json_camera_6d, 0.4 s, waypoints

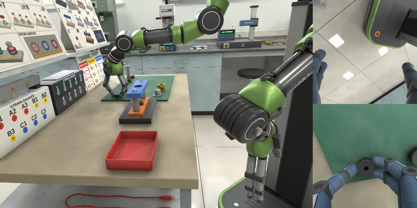R -179 -49 965, 8 94 34, 97 1 -26, 24, tips 0 -20 145, 12 21 146, -12 19 146. L 283 176 544, 34 84 43, 66 -54 52, 126, tips 0 75 145, 12 -74 147, -12 -74 147. Base. Camera 1114, -5 -93 -36
{"right": {"position": [-0.179, -0.049, 0.965], "rotation": [0.249, -0.347, 0.904, 0.965, 0.011, -0.262], "gripper": 0.024, "thumb": [0.000, -0.020, 0.145], "index": [0.012, 0.021, 0.146], "middle": [-0.012, 0.019, 0.146]}, "left": {"position": [0.283, 0.176, 0.544], "rotation": [-0.669, -0.107, 0.736, 0.662, -0.537, 0.523], "gripper": 0.126, "thumb": [0.000, 0.075, 0.145], "index": [0.012, -0.074, 0.147], "middle": [-0.012, -0.074, 0.147]}, "base": [0.000, 0.000, 0.000]}

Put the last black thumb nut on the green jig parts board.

{"right": {"position": [-0.180, -0.065, 0.958], "rotation": [0.249, -0.347, 0.904, 0.965, 0.011, -0.262], "gripper": 0.039, "thumb": [0.000, -0.030, 0.145], "index": [0.012, 0.031, 0.147], "middle": [-0.012, 0.029, 0.146]}, "left": {"position": [0.283, 0.176, 0.544], "rotation": [-0.669, -0.108, 0.736, 0.662, -0.538, 0.522], "gripper": 0.126, "thumb": [0.000, 0.075, 0.145], "index": [0.012, -0.074, 0.147], "middle": [-0.012, -0.074, 0.147]}, "base": [0.000, 0.000, 0.000]}
